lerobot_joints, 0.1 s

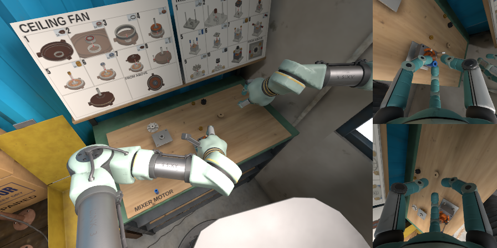R joints 90 42 -97 112 -148 85 52, 583 -187 196, 52 3 -85, -85 2 -52, 31, tips 0 -24 147, 21 12 147, -20 12 146. L joints 69 21 -96 133 59 -121 -48, 461 2 159, 72 -20 -67, 64 -19 74, 18, tips 0 22 147, 13 -7 148, -13 -7 148. Torso joints 388. Base. Camera 186 145 683, 56 -13 -82, -24 -97 -1
{"right_j1.pos": 89.5, "right_j2.pos": 42.3, "right_j3.pos": -97.4, "right_j4.pos": 111.5, "right_j5.pos": -148.2, "right_j6.pos": 85.1, "right_j7.pos": 52.4, "right_grip.pos": 22, "right_thumb_x.pos": 0.0, "right_thumb_y.pos": -23.7, "right_thumb_z.pos": 146.5, "right_index_x.pos": 20.6, "right_index_y.pos": 11.8, "right_index_z.pos": 146.6, "right_middle_x.pos": -20.4, "right_middle_y.pos": 11.6, "right_middle_z.pos": 146.4, "left_j1.pos": 68.5, "left_j2.pos": 20.6, "left_j3.pos": -95.5, "left_j4.pos": 132.8, "left_j5.pos": 59.3, "left_j6.pos": -121.0, "left_j7.pos": -47.8, "left_grip.pos": 13, "left_thumb_x.pos": 0.0, "left_thumb_y.pos": 22.2, "left_thumb_z.pos": 146.6, "left_index_x.pos": 12.7, "left_index_y.pos": -7.2, "left_index_z.pos": 148.5, "left_middle_x.pos": -12.6, "left_middle_y.pos": -6.9, "left_middle_z.pos": 147.9, "t1.pos": 387.6, "forward.pos": 0.0, "left.pos": 0.0, "turn_left.pos": 0.0}

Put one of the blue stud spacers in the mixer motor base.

{"right_j1.pos": 89.5, "right_j2.pos": 42.3, "right_j3.pos": -97.4, "right_j4.pos": 111.5, "right_j5.pos": -148.2, "right_j6.pos": 85.1, "right_j7.pos": 52.4, "right_grip.pos": 22, "right_thumb_x.pos": 0.0, "right_thumb_y.pos": -23.4, "right_thumb_z.pos": 146.6, "right_index_x.pos": 20.1, "right_index_y.pos": 12.2, "right_index_z.pos": 146.8, "right_middle_x.pos": -20.6, "right_middle_y.pos": 11.9, "right_middle_z.pos": 146.5, "left_j1.pos": 67.3, "left_j2.pos": 20.8, "left_j3.pos": -96.7, "left_j4.pos": 132.3, "left_j5.pos": 56.5, "left_j6.pos": -120.5, "left_j7.pos": -48.1, "left_grip.pos": 2, "left_thumb_x.pos": 0.0, "left_thumb_y.pos": 21.7, "left_thumb_z.pos": 146.6, "left_index_x.pos": 9.1, "left_index_y.pos": -6.8, "left_index_z.pos": 147.3, "left_middle_x.pos": -8.9, "left_middle_y.pos": -6.1, "left_middle_z.pos": 146.5, "t1.pos": 387.5, "forward.pos": 0.1, "left.pos": 0.0, "turn_left.pos": 0.0}
